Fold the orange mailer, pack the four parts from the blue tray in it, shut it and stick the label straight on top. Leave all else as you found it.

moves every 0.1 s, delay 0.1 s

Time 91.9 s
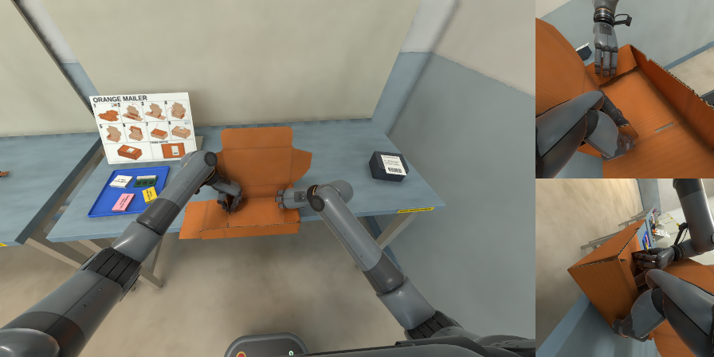C547 R524651358498580560400500496036t517522623i526575625m506575624r485571621e582620252 L468656353496598479401493485000t518470623i523457622m506456622r487453621e424604278

R502505506508500500500t500504499i499493499m500496500r500496500
Rt500505499
Rt500505499i499494499m500497500
Rt501506499i499493499m500497499r500498500 L500502502500500500500
Rt501506499i499493499m500497499
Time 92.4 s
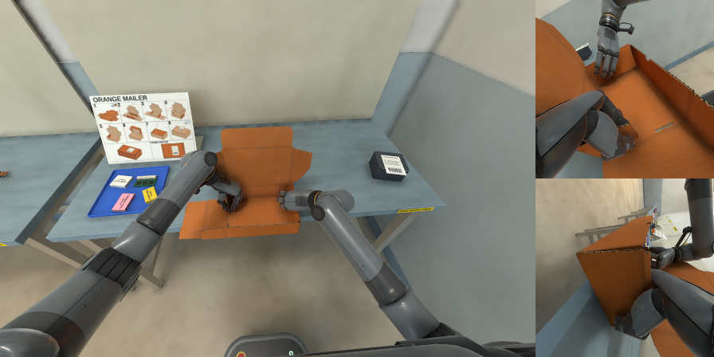C547 R525652360497570571400500496026t517528622i526570624m506570624r486566621e583621248 L468656353496598479401493485000t518470623i523457622m506456622r487453621e424604278

Rt501507499i499493499m500497500r500498500 L500503502
Rt501509498i500494499m500497500r500498500
Rt501510498i500494499m500497500r500498500
Rt501510498i500494499m500497500r500497500
Rt501506499i500496499
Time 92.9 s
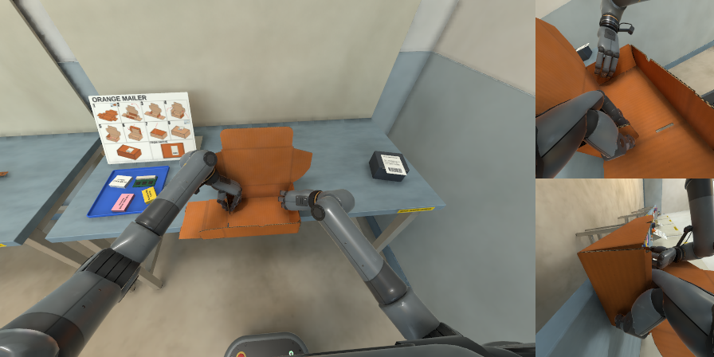C547 R525653360498571571400500496017t517531622i525565624m506565624r486563621e583621248 L468655352496598480401493485000t517470623i523457622m506456623r487453621e423605277

Rt500503500i500498500m500500501
Rt500499500i500499500m500502500
R498501501t500499500i500501500m500502500 L499509499498500500500
R498502501t500499500 L498514498497501500500
L498513498
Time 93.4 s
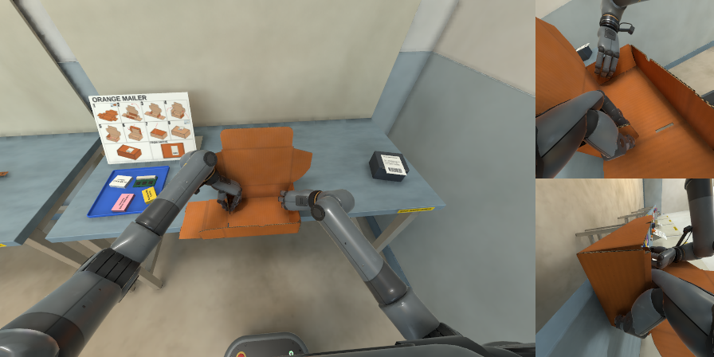C547 R525652360497571571400500496020t517529623i525565624m506565624r486561621e583621248 L468656352496598480401493484000t517470623i523457622m506456623r487453621e423605277

Rt500499500
hold
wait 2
R501502502t501503500
R502501502t502513497i500495499m500498499
Rt503522493i499489497m500495498
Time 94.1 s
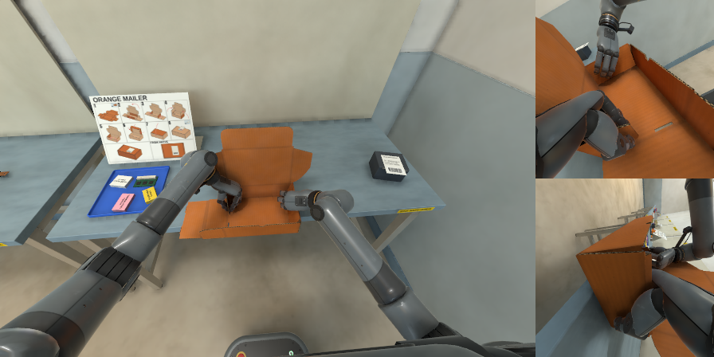C547 R525653360497571571400500496023t516527623i525566624m506566624r486561621e582621248 L468656353496598480401493485000t517470623i523457622m506456622r487453621e424604278

Rt503526490i499485496m500493498
R499501502t503523491
R499500502t503522492i499486496m500495499r500498500 L498513498497500499500
Rt504522492m500495499
R499500502i499486495m500494498r500497500
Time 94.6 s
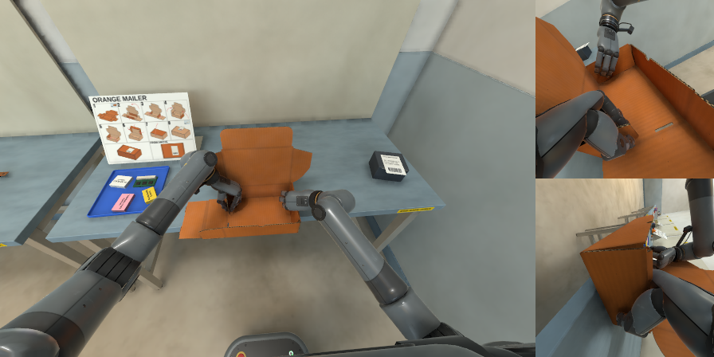C547 R526653361498571571400500496011t516535622i525562624m506562623r486561621e583621248 L468656353496598479401493485000t517470623i523457622m506456622r487453621e423604278

Rt504523491i499485495m500493498r500495498 L499513498
hold
R500501502r500495498
hold
hold
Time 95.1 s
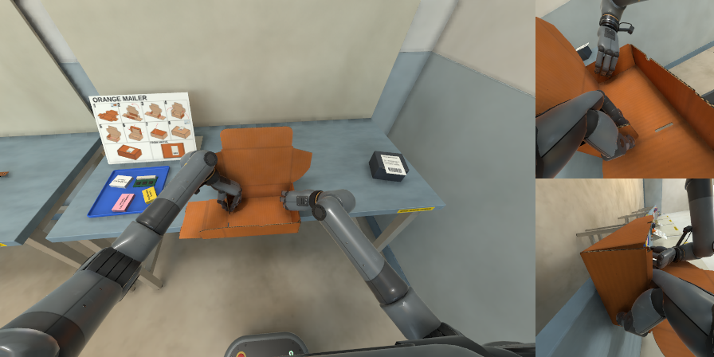C547 R526653360497571571400500496010t516535622i525561624m506561624r486559621e583621248 L468656353496598480401493485000t517470623i523457622m506456622r487453621e424604278

hold
R500500502
R500500501
R500500501
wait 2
R500505501t504519493i499488496m500495498r500497499
R500509501t504516494i499490496
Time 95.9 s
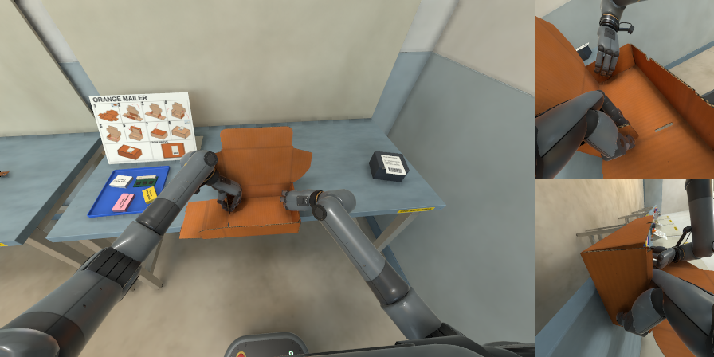C547 R526653360498571571400500496009t516535622i525561624m506561624r486559621e583621248 L468656353496598480401493485000t517470623i523457622m506456622r487453621e424604278

R500511501t504515495i499491497m500496498
R500514501t504513495
R500516501t504513496i500492498m500497499r500498499
R501518501t503512496i499492497m500498499r500497499
R501519501t503512497m500498500r500498499
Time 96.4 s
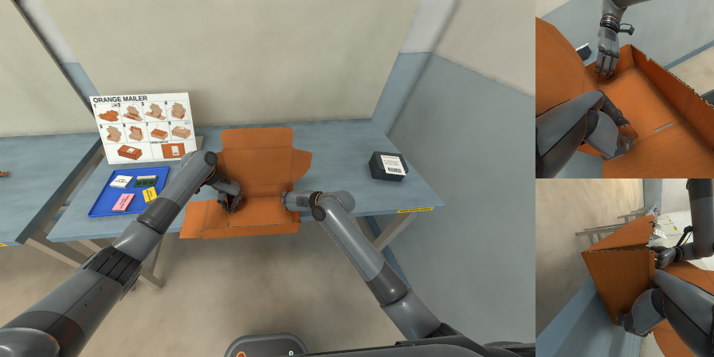C547 R526654361498570571400500497010t515534622i525561624m506560623r486559621e583621249 L468656353496598479401493485000t517470623i523457622m506456622r487453621e424604279

R501520501
R501521501t503512497
R501521501
Ri500495499r500499500
hold
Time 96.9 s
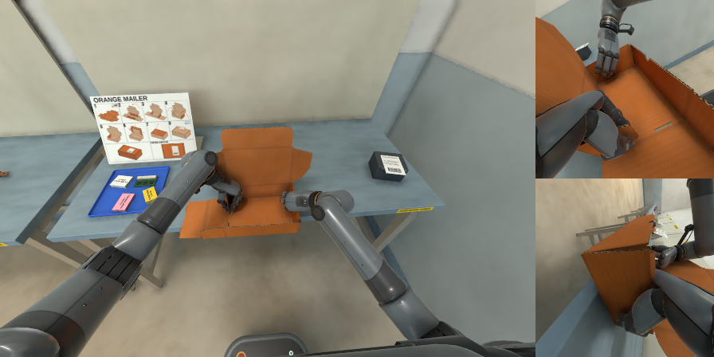C547 R526654361498572570400500497009t514534622i525559623m506559623r486558620e583621250 L468656354496598479401493485000t517470623i523457622m506456622r487453621e424604280

R502520502
Rt504512497
Rt504511497
R501521502
R501523502t504510497i500496499m500500499
Ri500497499
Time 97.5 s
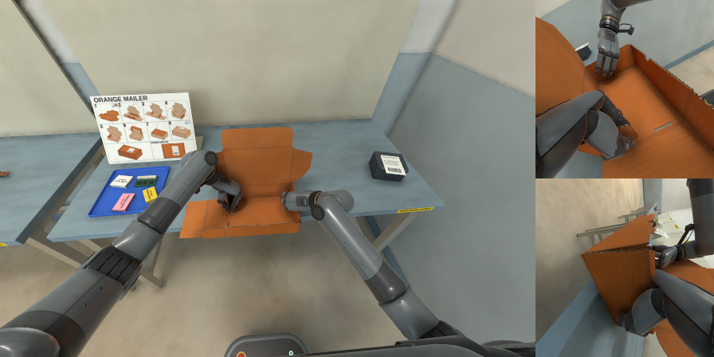C547 R526654361499572569400500498009t514534622i525558623m506559623r486558621e583621250 L468656354496598479401493485000t517470623i523457622m506456622r487453621e424604280

R501523502m500501500
R501523502
R502524502t504510497
hold
hold
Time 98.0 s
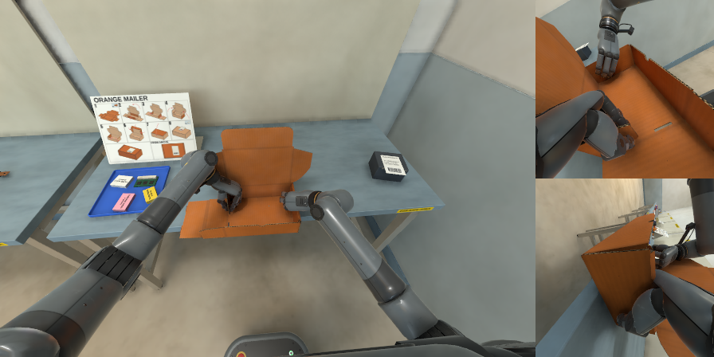C547 R526655361499573569400501498008t514533622i524557623m506560623r486558620e583621251 L468656354496598479401493485000t517470623i523457622m506456622r487453621e424604280

R501523502
hold
hold
R501523502
hold
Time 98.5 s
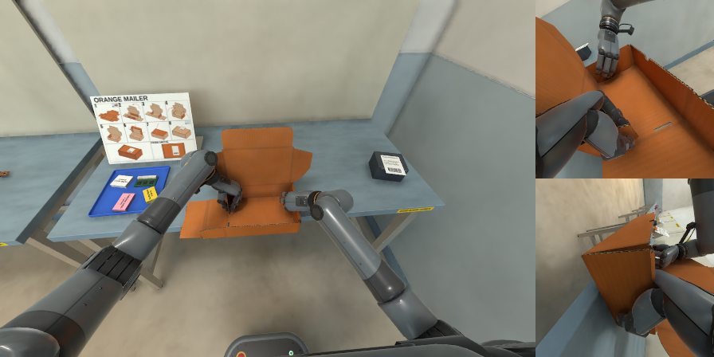C547 R526655361499573568400501498008t514533622i524557623m506560623r486558620e583621250 L468656354496598479401493485000t517470623i523457622m506456622r487453621e424604280

hold
R501523502
hold
R501524502 L500512500t502483495i499508496m500504498
L500508500499500500500t500495499i500502499m500501500
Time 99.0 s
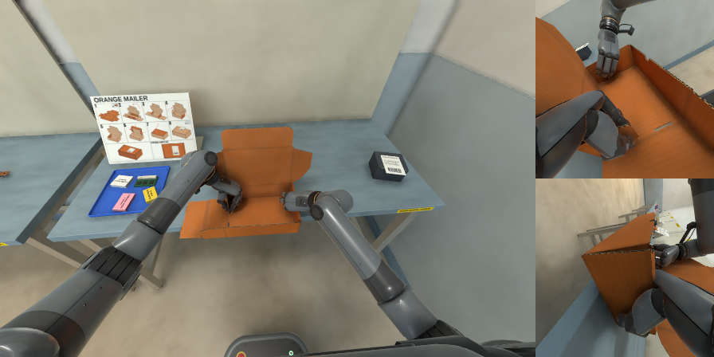C547 R526655361500573568400501498008t514533622i524557623m506560623r486558620e583621251 L468656354496598479401493485000t517470623i523457622m506456622r487453621e424604280

L500504500500500500500t500501500i500499500m500499500r500499500
R502523502t504509498 L500502502t500501500i500498500m500498500r500498500
R502523502 L501499504t500501500i500497501m500498500r500497500
L501497504t500501500i500497500m500497500r500497500
Rt504510497i500498499m500499500 L501494504t500505500i501489502m500491501r499493500
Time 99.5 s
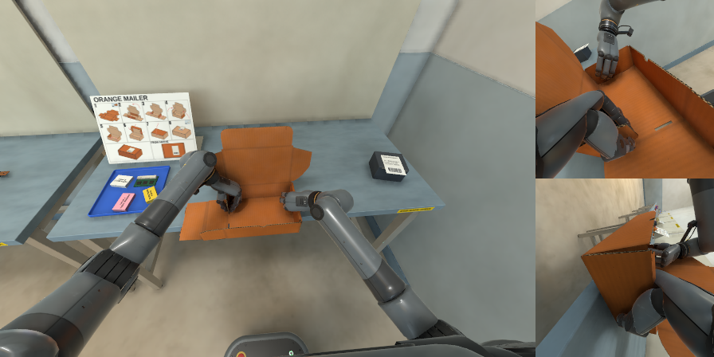C547 R526655361499573568400501498008t514534622i524557623m506560623r486558620e583621250 L468655352496598480401493485003t517473623i523454623m506454623r487450621e423605278

L501488503t500511500i502481501m500481502r499484500
R502522501 L501482503t501517500i502480502m500478502r498478501
R501523501m500499500 L501478502t501519500i502481501m500485501r499485500
L502476499500499499500t501515499i501486501m500487500r499491499
R502523501 L504481493503494496500t500502500r499493499
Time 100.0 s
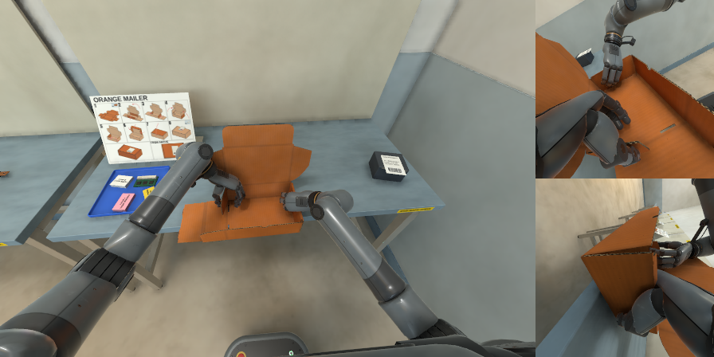C547 R526656361498573568400500497007t515534622i524557623m506559623r486558621e583621250 L468645352496598480401493485047t517493623i526429625m506430625r485429622e422604278

L506488486506489494500t500495501
L508490483508487492500t500493501m500498500r500497500
L509490483508487491500t500495500
L509491483508487492500t500497500
L509491483508487492500t500497500
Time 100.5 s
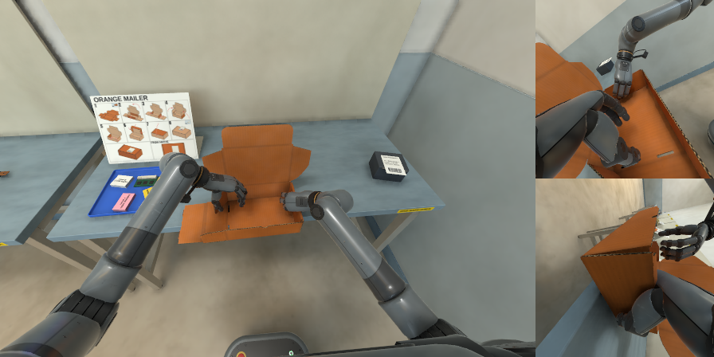C547 R526656361499573568400501497007t515534622i524557623m506559623r486558621e583621251 L473636341513599497408511463050t517490624i526424625m506423625r485423621e416614257

L509490483508487491500t500496500
L509490483507487491500t499496500
L509491483507487492500t499496500
L510491484508487492500t500497500
L510491484508487492500
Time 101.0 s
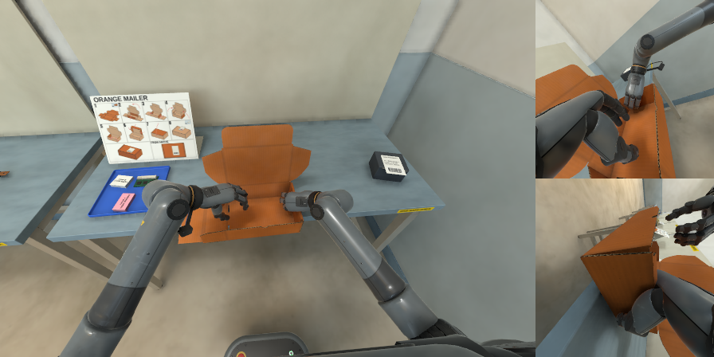C547 R526656361499573568400501497007t515534622i524557623m506559623r486558621e583621251 L477629332526595516422530446045t517485624i526424625m506423625r485423621e418620238

L509495484508488492500
L507511488506491494500e520502457
L505527492503494497500e516500465
L503536498501497499500e508498477
L502535502e502498489
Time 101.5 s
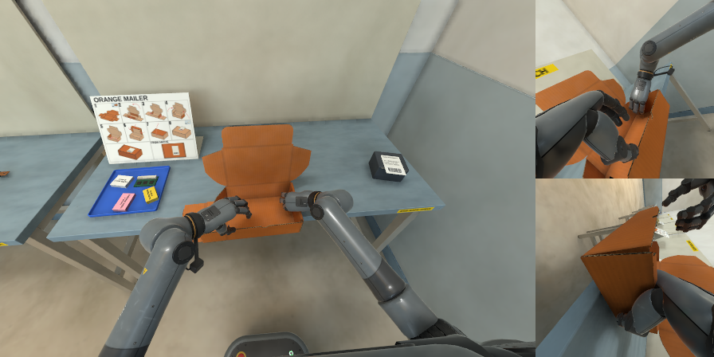C547 R526656361499573568400501497007t515534622i524557623m506559623r486558621e583621251 L481633324532589532436545438044t517484624i526424625m506423625r485423621e427622215

L501523508e500500501
L501511513498501501500e500502510
L500503514
L500501513499500501500
L500501513499500501500t499499500
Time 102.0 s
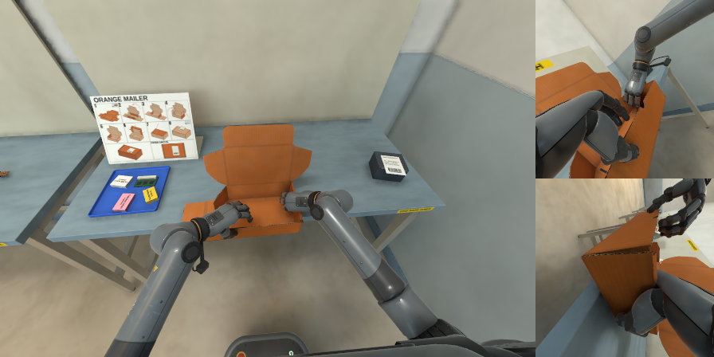C547 R526656361499573568400501498008t515534622i524557623m506559623r486558621e583621250 L481641327531590531435544438045t518484624i526424625m506423625r485423621e428623215

L501501512498500501500
L501502509
Lt498497500
Ri500498500 Lt498496500
hold
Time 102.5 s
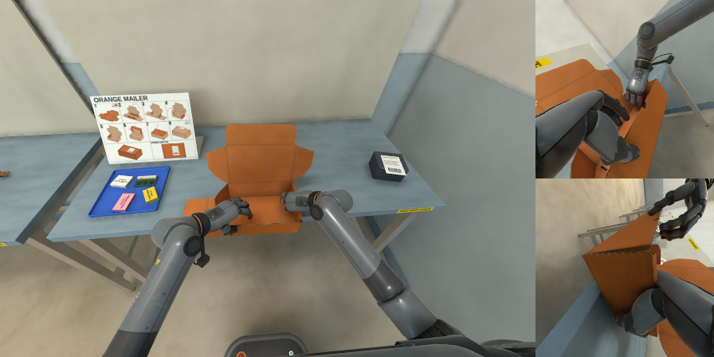C547 R527656361500573568400501499008t515533622i524556623m506558623r486558620e583621251 L481641329530591529435542437046t518486624i526424625m506423625r485423621e428623219

L501502505500500500500t498495499
R501524501
Lt498495499
hold
Lt499496500
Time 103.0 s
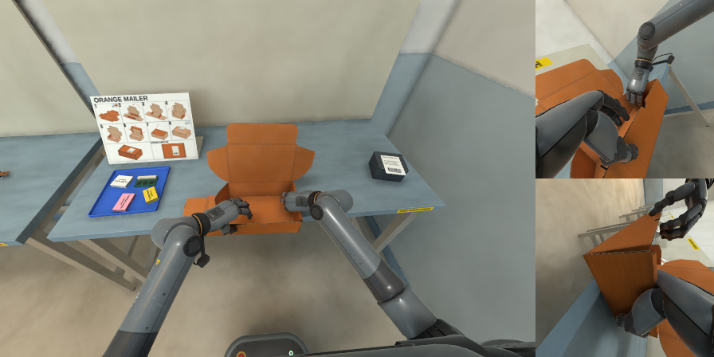C547 R527656361500574568400501499008t515533622i524556623m506558623r486558620e583621251 L480640329530591530435542437044t516484623i526424625m506423625r485423621e428623219

hold
hold
hold
R500523501
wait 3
R501515501t504514496i500496499m500499500r500499500 Lt500495500
R501507501t505523492i499492497m500497499r500498499
R501502501t505526490i499490495m500496498r500497499
R500499500t504526490i499489495m500496498
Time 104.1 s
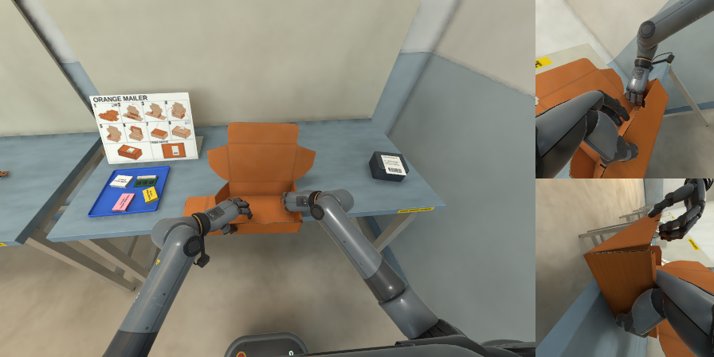C547 R527655360500574568400502498007t515533622i524556623m506557623r487557620e583621249 L480641329530591529435542437042t517482624i526424625m506423625r485423621e428623218

R499496500t504526490m500497499 Lt499498500
R498495499i499489496
R499496499i499488495
R499497499i499487495m500496499 Lt500499500
Rt503524490
